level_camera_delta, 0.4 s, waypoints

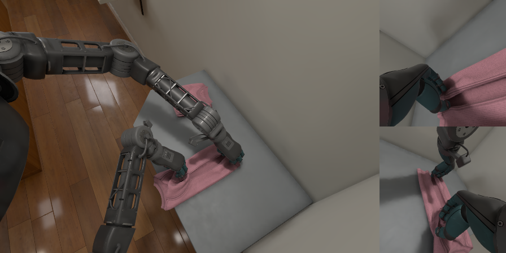R -41 773 303, -1 100 -4, 98 0 -21, 25, tips 15 27 124, 21 66 125, 4 67 126, -12 67 122. L 169 787 356, 15 97 18, -77 0 64, 25, tips 15 -27 125, 21 -67 126, 4 -66 125, -13 -67 122. Base. Camera 816, 2 85 53, 100 -2 0

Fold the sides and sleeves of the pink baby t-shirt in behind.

R496499517503500499501t500500500i500500500m500500500r500499500 L491499517503501498499t500500500i500500500m500500500r500500501 B500500500
